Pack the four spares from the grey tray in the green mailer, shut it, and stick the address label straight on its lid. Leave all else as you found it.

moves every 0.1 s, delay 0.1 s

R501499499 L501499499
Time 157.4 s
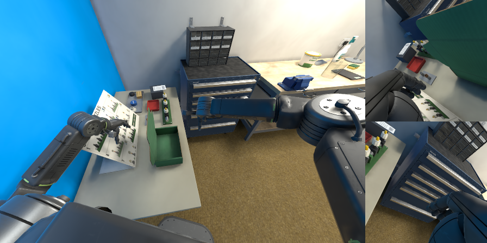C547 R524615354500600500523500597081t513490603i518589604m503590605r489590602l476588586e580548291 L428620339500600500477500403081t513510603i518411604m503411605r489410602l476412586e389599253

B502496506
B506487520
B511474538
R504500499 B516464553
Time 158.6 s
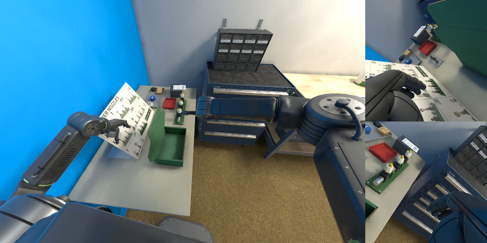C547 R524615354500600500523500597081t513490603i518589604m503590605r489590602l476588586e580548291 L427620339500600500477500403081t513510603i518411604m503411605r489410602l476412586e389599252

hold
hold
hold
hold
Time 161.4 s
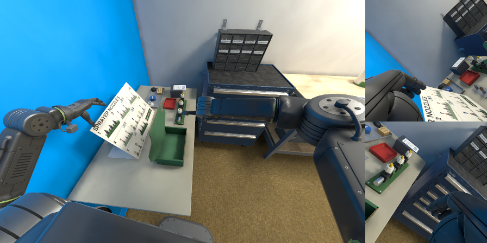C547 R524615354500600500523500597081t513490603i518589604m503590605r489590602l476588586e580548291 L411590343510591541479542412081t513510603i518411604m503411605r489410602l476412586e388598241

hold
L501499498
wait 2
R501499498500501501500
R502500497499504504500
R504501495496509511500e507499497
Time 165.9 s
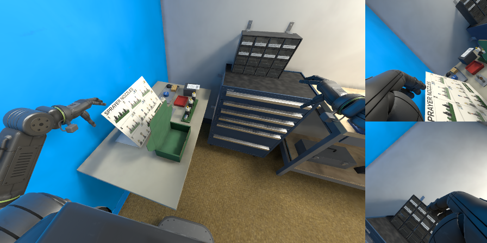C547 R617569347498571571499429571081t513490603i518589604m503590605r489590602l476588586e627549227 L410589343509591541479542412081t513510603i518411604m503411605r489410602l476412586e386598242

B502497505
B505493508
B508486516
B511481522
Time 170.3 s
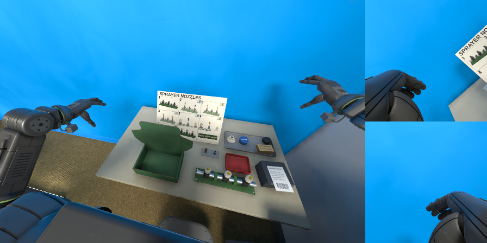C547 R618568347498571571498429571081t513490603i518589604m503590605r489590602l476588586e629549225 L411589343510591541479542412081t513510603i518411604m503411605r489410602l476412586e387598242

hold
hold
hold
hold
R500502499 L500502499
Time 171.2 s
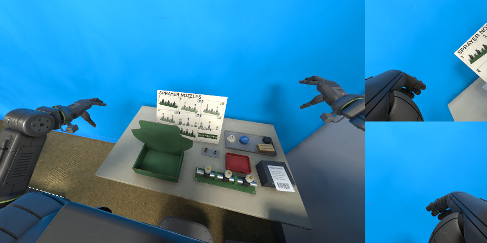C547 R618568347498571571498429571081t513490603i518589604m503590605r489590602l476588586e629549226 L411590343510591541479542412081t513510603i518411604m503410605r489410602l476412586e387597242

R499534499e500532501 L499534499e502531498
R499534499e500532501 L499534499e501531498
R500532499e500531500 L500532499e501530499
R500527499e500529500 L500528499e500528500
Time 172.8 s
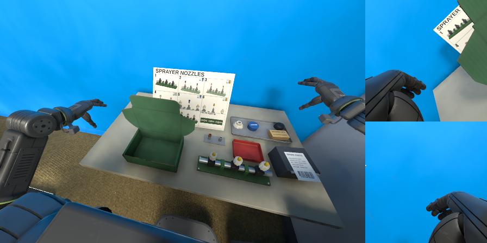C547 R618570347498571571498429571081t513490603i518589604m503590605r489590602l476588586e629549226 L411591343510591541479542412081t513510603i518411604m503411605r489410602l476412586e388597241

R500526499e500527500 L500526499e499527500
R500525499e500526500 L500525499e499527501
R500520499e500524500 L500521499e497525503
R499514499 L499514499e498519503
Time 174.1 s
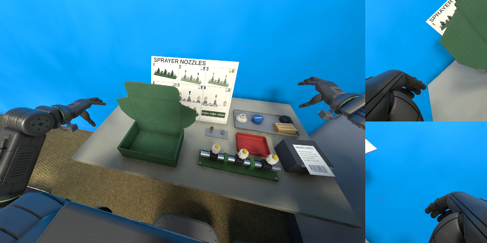C547 R619571349500575566503434575073t513496605i518582606m503583605r490583602l476583588e628548227 L411589343510591541479542412081t513510603i518411604m503411605r489410602l476412586e387597242

R529542526469522508500t500502500i500497500m500496500r500497500
R531545527467524508500t500509500i500495500
R532545528466524508500t501525496i500487500m500492500l500502499
R531545528466524508500t500494499i500503499m500499500
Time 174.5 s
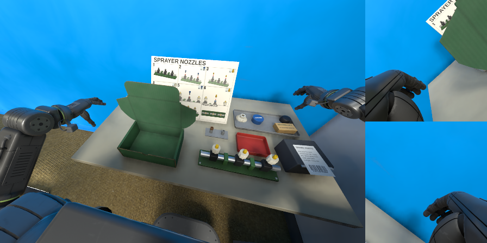C547 R629584356504592538527462588056t513508606i518576606m503578605r490579602l477577591e625541242 L411589343510591541479542412081t513510603i518411604m503411605r489410602l476412586e387597242

R528541527469522508500t500486499i500506499m500502500
R522536523473519507500
R513525515482513505500
R505515508
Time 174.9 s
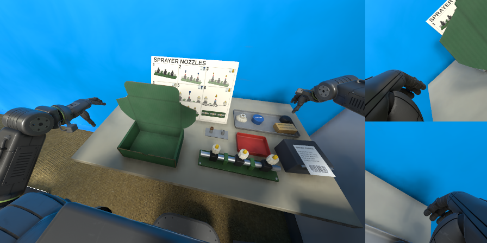C547 R638597363501600506549494587065t513501605i518578606m503579605r490579602l477577591e614542264 L411589343510591541479542412081t513510603i518411604m503411605r489410602l476412586e387597242

hold
R501502499499502500500
hold
L500500499
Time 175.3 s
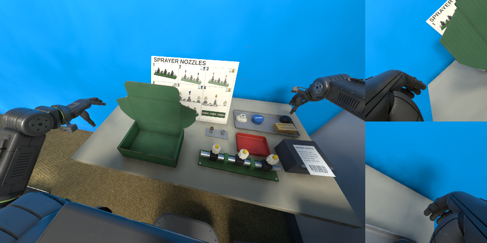C547 R638600364500600500553500585066t513500605i518579606m503579605r490579602l477577591e609545271 L411589343510591541479542412081t513510603i518411604m503410605r489410602l476412586e387597242

R500502498
R498511493
R497522487500500499500
R497528486
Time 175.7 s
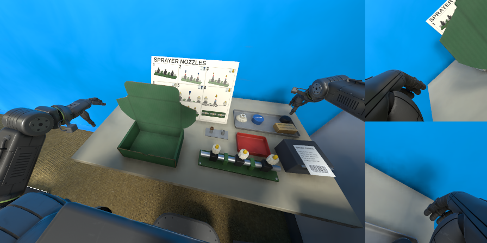C547 R638601363500600500553500585066t513500605i518579606m503579605r490579602l477577591e609545271 L411589343510591541479542412081t513510603i518411604m503410605r489410602l476412586e387598242

R498530489
R498529493
R499527496t500502500i500498500m500497500r500497500l499497501
R499520498t500507500i500493500m500492500r500492500l499492501
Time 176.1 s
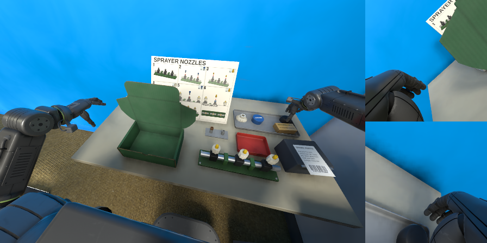C547 R637611360501600500553500585066t513500605i518579606m503579605r490579602l477577591e611547269 L411589343510591541479542412081t513510603i518411604m503411605r489410602l476412586e387598242

R500512498t500511500i500489500m500488500r500488500l500489500
R500505499500500500500t500511500i500489500m500488500r500488500l500493499
Rt500510500i500491500m500495500r500495500
Rt500498500i500500499m500498500r500496500
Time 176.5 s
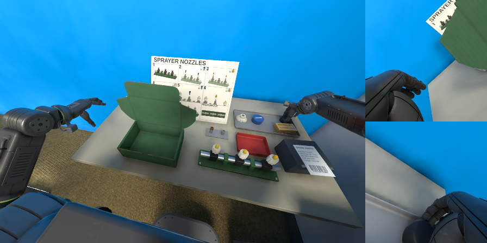C547 R638615360501600500553499585045t513510605i518568606m503567605r490566602l477564592e611550269 L411589343510591541479542412081t513510603i518411604m503411605r489410602l476412586e387598242

Rt500503499i500498499r500497500
Rt500509498i500495499m500496499l500499500
Rt501515498i500492500m500496499
Rt500513499m500495499
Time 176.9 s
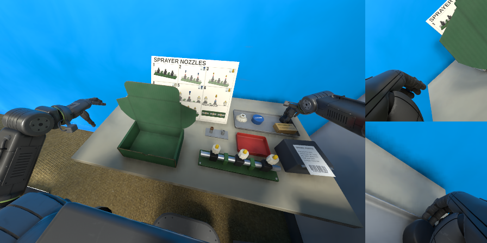C547 R638615360501600500553500585043t513512604i518568605m503567605r490563602l477564592e611550269 L411589343510591541479542412081t513510603i518411604m503410605r489410602l476412586e387598242

Rt500513498i500489499m500492499r500497500l500497500
Rm501491499
hold
Rt499513498
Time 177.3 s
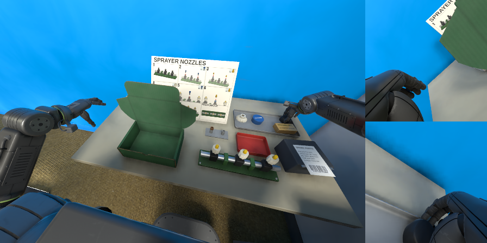C547 R638615360501600500553500585041t514513604i518567605m503567605r490560602l477561592e611550269 L411589343510591541479542412081t513510603i518411604m503411605r489410602l476412586e387598242

hold
R499498498
R499490498
R497481498t499512498i499492499
R491471495500498500500t500505500i499498500m500495499
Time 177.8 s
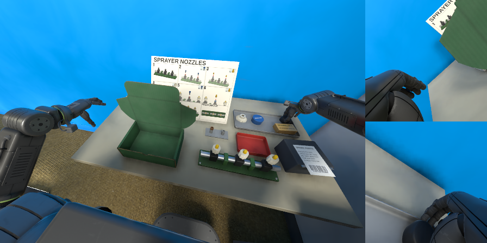C547 R637613360501600500553500585033t512517604i518561605m504564605r490560602l477561592e612549268 L411589343510591541479542412081t513510603i518411604m503411605r489410602l476412586e387598242

R479467491500495500500t500505500i499498500m500493499r500498500l500498500
R461468484500488500500t500495501i500503501m500502501r500503500l500504500e514474477
R445472477500483500500l500504500e515472473
R449480479500484501500e512479477
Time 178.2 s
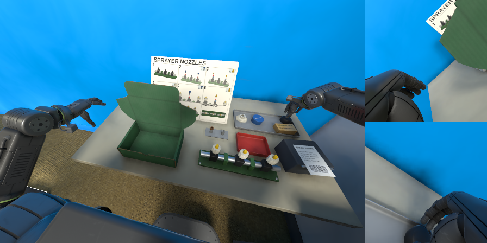C547 R630604358501600500547499588030t512519604i517562605m504561605r490561602l477563592e614544265 L411589343510591541479542412081t513510603i518411604m503411605r489410602l476412586e387598242

R466489485e507488485
R483495492e503496494
hold
hold
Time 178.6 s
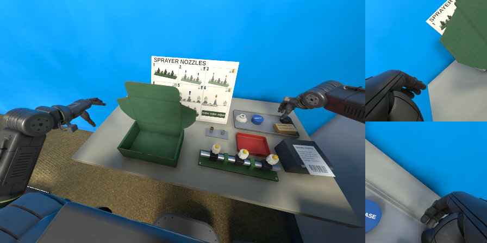C547 R620601354501600500537500593034t512516604i518563606m504563606r490563602l477564592e617539259 L411589343510591541479542412081t513510603i518411604m503411605r489410602l476412586e387598242

hold
hold
R502500495500496500500t500495500i500504500m500505500r500505500l500505500
R505500492500492500500t500489500i500510500m500510500r500510500l500511500
R508501486500487500500t500488500i500511500m500511500r500511500l500511499
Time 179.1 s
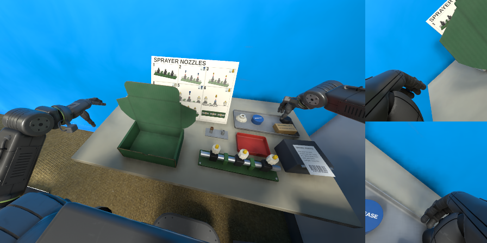C547 R619601353500600500536500593036t512515604i518564606m504564606r490564602l477566592e617539258 L411589343510591541479542412081t513510603i518411604m503411605r489410602l476412586e387598242

R511501483501484500500
R513502480501482500500
R513504480501481500500
R511510482500483500500r500501500
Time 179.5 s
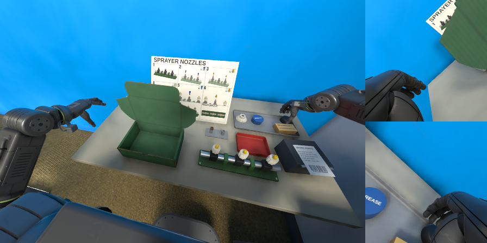C547 R622601349500600500522500598058t512504604i518574606m504574606r490575602l477574592e621541253 L411589343510591541479542412081t513510603i518411604m503410605r489410602l476412586e387598242

R508518486500487500500
R505524491500492500500
R502528495
R501526498
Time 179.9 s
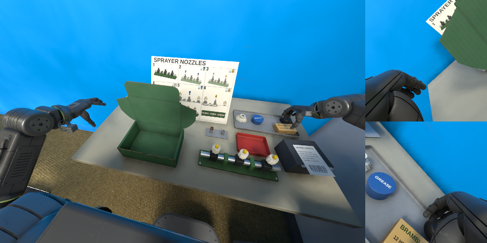C547 R625606344500600500506499600059t512503604i518575606m504575606r490576602l477574592e623545248 L411589343510591541479542412081t513510603i518411604m503411605r489410602l476412586e387598242

R500522499t500503500i500499500m500497500r500498500l499499500e498506507
R500516499t500509500i500493500m500492500r500492500l499493500
Rt500512500i500490500m500488500r500488500l499491499
R500504499t500511500i500490500m500493500r500489500l500493499
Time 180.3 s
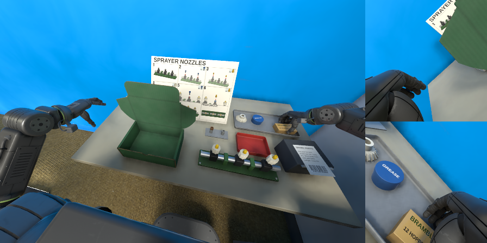C547 R625613344500600500505500600053t512507604i518572606m504571606r490573602l477571593e623547249 L411589343510591541479542412081t513510603i518411604m503411605r489410602l476412586e387598242

Rt500498500i500496500m500494500r500495500l500499499
Rt500502499i500499499m500498499r500499500l500498500
Rt501509499i500496499m500498499
Rt501517498i500494499m500497499r500499500
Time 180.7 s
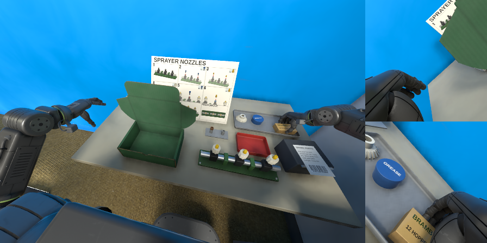C547 R625614344500600500505500600041t513512604i518565605m504565605r489564603l477562592e623547250 L411589343510591541479542412081t513510603i518411604m503411605r489410602l476412586e387598242

Rr500498499
Rt501516498i500492499m500494499l500498500
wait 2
R500492499
R499483499
R493472497500499500500
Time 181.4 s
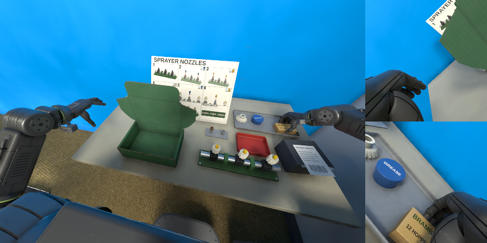C547 R625614344500600500505500600040t513512605i518565605m504564605r489564602l477561592e623547250 L411589343510591541479542412081t513510603i518411604m503411605r489410602l476412586e387597242

R484465494500498500500
R467464488500494500500
R450466482500491500500e504485484
R437469478500488500500e503484485
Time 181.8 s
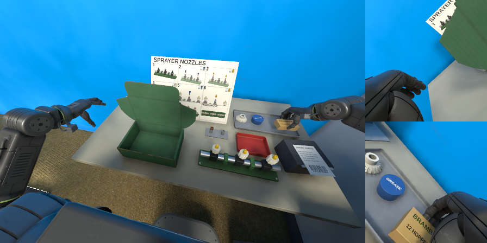C547 R620604342500600500502500600040t513512605i518565605m504564605r489564602l477561592e624544247 L411589343510591541479542412081t513510603i518411604m503411605r489410602l476412586e387598242

R428472475500487500500
R425474473500486501500
R423475472500486501500t499516497
R423474472500486501500
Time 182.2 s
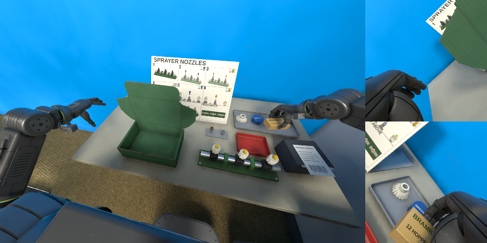C547 R599596335501600501489499599040t513512605i518565605m504564605r489564602l477561592e625540242 L411589343510591541479542412081t513510603i518411604m503411605r489410602l476412586e387598242

R423474472499486501500e494484507
R423474472499486501500e492481511
R422475473499485500500e489478516
R422478473500485500500e486478521
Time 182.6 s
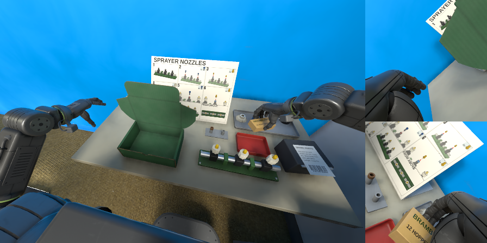C547 R572587327500600500473500596040t512512604i518565605m504565605r489564602l477561592e623534244 L411589343510591541479542412081t513510603i518411604m503411605r489410602l476412586e387598242

R421482473500485500500e483478526
R420487474500486501500e478478532
R419492474499486501500e473477537
R419496475499486501500
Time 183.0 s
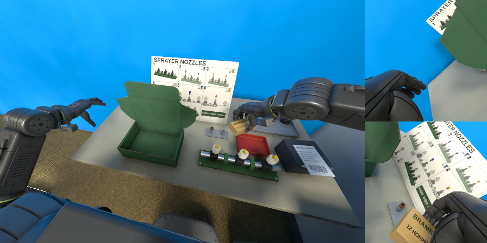C547 R551582320501600501460500592040t512512604i518565605m504565605r489564602l477561592e619529250 L411589343510591541479542412081t513510603i518411604m503410605r489410602l476412586e387598242

R418498475499486501500
R418499474500486501500
R418499475500486501500e451482546
R419500479500485501500e445484545
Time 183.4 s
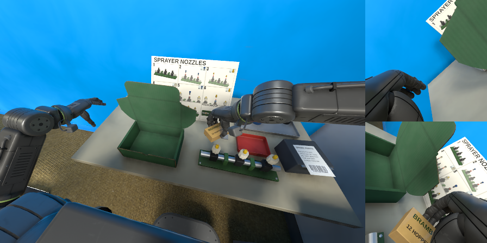C547 R526582313500600500447500585040t512512604i518565605m504565605r489564602l477561592e609522263 L411589343510591541479542412081t513510603i518411604m503411605r489410602l476412586e387597242

R419503485500486501500e439489545
R421508497500486501500e436498545
R421513509500486501500e433507544
R423517520500486501500e432515541
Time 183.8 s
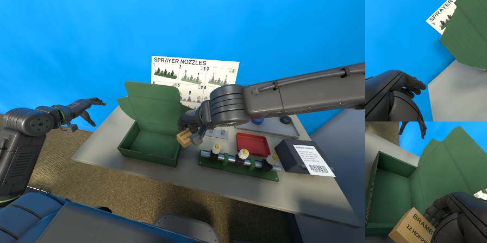C547 R502583310501600500435500576040t512512604i518565605m504565605r489564602l477561592e591518277 L411589343510591541479542412081t513510603i518411604m503411605r489410602l476412586e387598242

R423519526500486501500e431521537
R424520529500486501500e431527532
R425520529500486501500e433537528
R430519527501487502500e440547524
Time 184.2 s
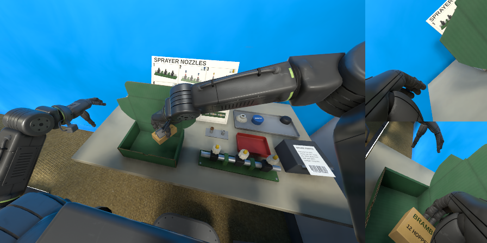C547 R476590319501600499424501564040t512512604i518565605m504565605r489564602l477561592e566526291 L411590343510591541479542412081t513510603i518411604m503410605r489410602l476412586e388598242

R440516524501489502500e449552519
R459511516501492502500e465541512
R477506508
hold
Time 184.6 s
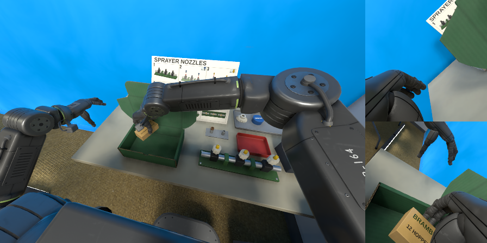C547 R462594325500600499418501557040t512512604i518565605m504565605r489564602l477561592e555536295 L411590343510591541479542412081t513510603i518411604m503411605r489410602l476412586e388597242

hold
hold
hold
hold
hold
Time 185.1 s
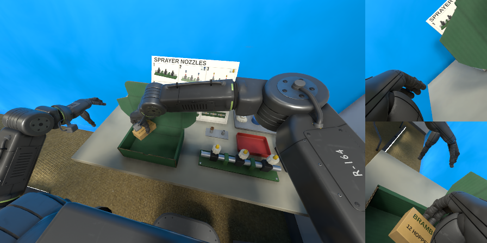C547 R460594326500600500417500556040t512512604i518565605m504565605r489564602l477561592e553539296 L411589343510591541479542412081t513510603i518411604m503411605r489410602l476412586e388597242

hold
hold
Rt501516497i499492499r501499500
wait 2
R501512497e499518503
R500525497e501534504
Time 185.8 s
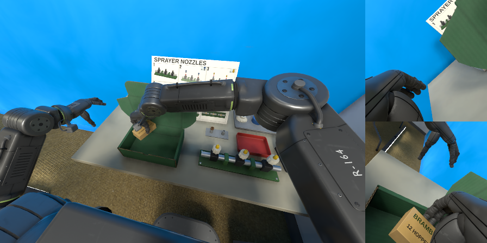C547 R460594326499600500417500556040t512513604i517565605m504565606r490565602l477561592e553539296 L411589343510591541479542412081t513510603i518411604m503411605r489410602l476412586e388597242

R500536496e499549505
R499539497500500499500e498552502
R500536497e497549500
R500531497e497544498
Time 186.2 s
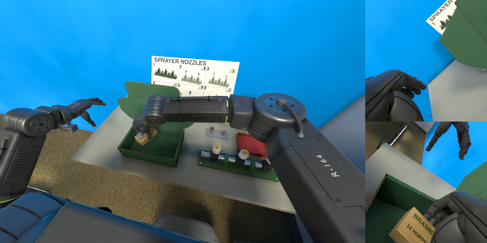C547 R460605325500600500417500556040t512513604i517565605m504565606r490565602l477561592e553551297 L411590343510591541479542412081t513510603i518411604m503411605r489410602l476412586e388597242

R500524498e498535497
R501518498t500512498i500494499m500496499r500499500e498527497
R501512499t500504500i500498500m500498500e500519497
Rt500499500i500501500m500501500r500501500l500501500e500511498
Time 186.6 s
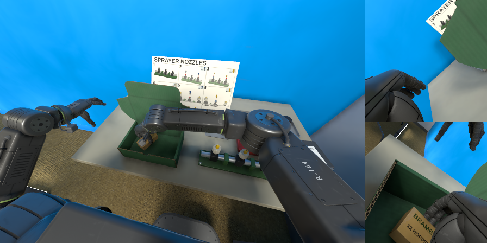C547 R460613325500600500417501556040t512512604i517565605m504565606r490565602l477561592e553563296 L411589343510591541479542412081t513510603i518411604m503410605r489410602l476412586e388598242

R501503499t500499500i500501500m500501500r500502500l500502500
Rt500499500i500502500m500502500r500503500l500503500
Rt500498500i500502500m500502500r500503500l500503500
Rt500495500i500505500m500506500r500506500l500507500
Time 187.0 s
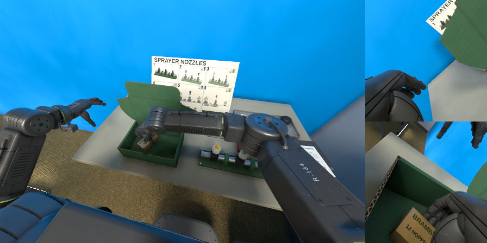C547 R460614325500600500417500556045t512510604i517567605m504567606r490567602l477563592e553566296 L411590343510591541479542412081t513510603i518411604m503410605r489410602l476412586e388598242

Rt500495500i500505500m500506500r500506500l500511500
Rt500497500
R500497498
R500488498l501501500
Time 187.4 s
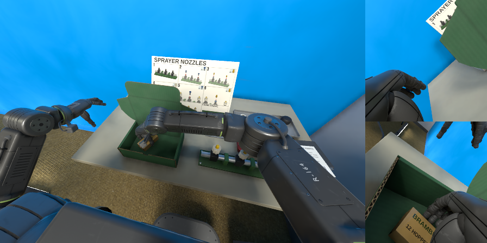C547 R460614325500600500417500556055t512505605i517572605m503573606r490573602l476574592e553566296 L411590343510591541479542412081t513510603i518411604m503410605r489410602l476412586e388598242

R501476498
R507463496500501500500
R516455492500503500500r499500500
R533456485500507500500e532473501
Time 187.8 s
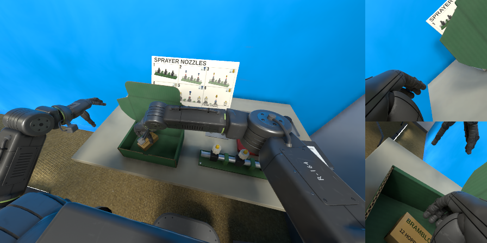C547 R461607325500600500417500556055t512505604i517573605m503573606r490573602l477575592e553563296 L411590343510591541479542412081t513510603i518411604m503411605r489410602l476412586e388598242

R550461478500512500500
R563466471500516500500
R571469468500518500500e563469487
R574471466500518500500e567459480
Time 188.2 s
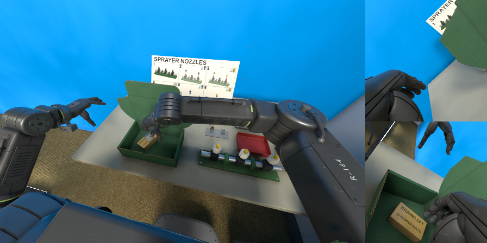C547 R475594318500600500425500566055t512505604i517573605m503573606r489573602l477575592e566555296 L411589343510591541479542412081t513510603i518411604m503411605r489410602l476412586e388597242

R576473466499518500500t500498500i500503500m500503499r500503500l500503499e566453473
R577477470499518500500t500497500i500504500m500504499r500504500l500504499e565452465
R578479479499518499500e563459459
R579486494499519499500m500501500e560474456
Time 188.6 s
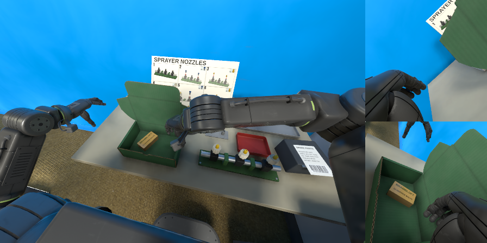C547 R497587309499600501439499579060t512503605i517576605m503576605r489576602l477577591e586543289 L411589343510591541479542412081t513510603i518411604m503410605r489410602l476412586e388598242

R580491508499519499500e560490453
R580496519499519500500e555501452
R581499525499518500500
R582501528499518500500
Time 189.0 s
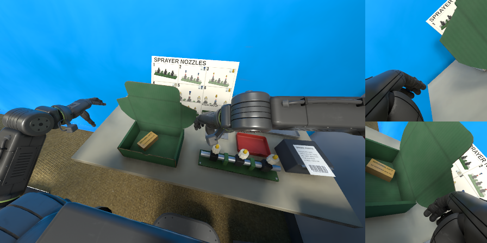C547 R521584311499600500455499590062t512502605i517576605m503577605r489577602l477577591e604537275 L411589343510591541479542412081t513510603i518411604m503410605r489410602l476412586e387597242

R582501529500518499500
R582502529500519499500
R582502530500519499500e525508461
R582503530500519499500
